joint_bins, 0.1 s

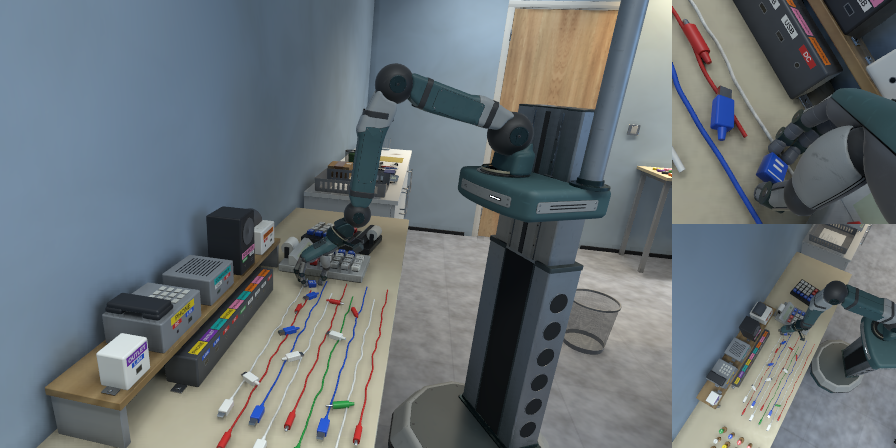R joints 14 65 110 -33 -8, 562 -112 816, 2 -9 -100, 99 -13 3, 29, tips 16 25 125, 24 68 126, 6 70 125. Torso joints 776. Base. Camera 846 963 1373, -29 -90 -32, -96 29 5

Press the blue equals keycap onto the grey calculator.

128 128 128 128 128 52 128 129 128 128 126 128 128 127 128 128 128 128 128
